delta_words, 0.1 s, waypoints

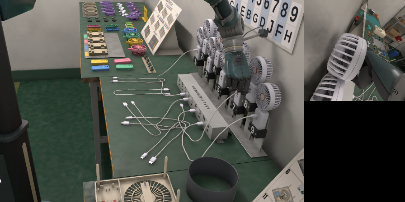R 317 479 890, 13 99 8, 5 8 -100, 0, tips 15 38 107, 19 52 109, 7 45 62, -11 43 56, -22 42 51. Base. Camera 1470, 2 51 86, 100 -4 0

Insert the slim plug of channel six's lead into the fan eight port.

R right 3 up 4 away 1 ccw 1t504508496i502493495m500500500r500500500l501499501 B500500500
